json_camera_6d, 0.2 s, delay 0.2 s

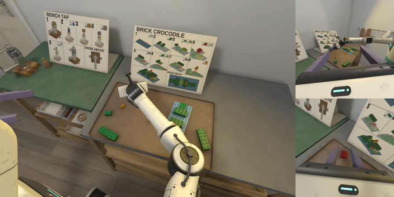R -95 -72 852, -19 -21 96, 96 -22 15, 46. L -420 20 526, 96 -17 20, 26 56 -78, 128. Base. Camera 692, -1 -60 -80
{"right": {"position": [-0.095, -0.072, 0.852], "rotation": [-0.179, -0.954, -0.241, 0.965, -0.218, 0.148], "gripper": 0.046}, "left": {"position": [-0.420, 0.020, 0.526], "rotation": [-0.019, -0.810, -0.586, 0.263, 0.561, -0.785], "gripper": 0.128}, "base": [0.000, 0.000, 0.000]}

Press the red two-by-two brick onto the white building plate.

{"right": {"position": [-0.094, -0.060, 0.865], "rotation": [-0.182, -0.955, -0.234, 0.962, -0.222, 0.157], "gripper": 0.046}, "left": {"position": [-0.420, 0.020, 0.526], "rotation": [-0.019, -0.810, -0.586, 0.263, 0.561, -0.785], "gripper": 0.128}, "base": [0.000, 0.000, 0.000]}
